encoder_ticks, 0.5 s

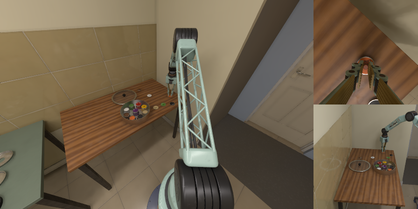R joints 40 59 73 0 48 16, 759 -621 33, 0 0 -100, -83 -56 0, 14. Torso joints 151. Base. Camera 46 157 769, 59 -47 -65, -62 -78 0
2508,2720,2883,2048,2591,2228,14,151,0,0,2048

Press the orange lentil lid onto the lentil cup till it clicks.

2492,2663,2929,2048,2601,2244,0,151,0,0,2048
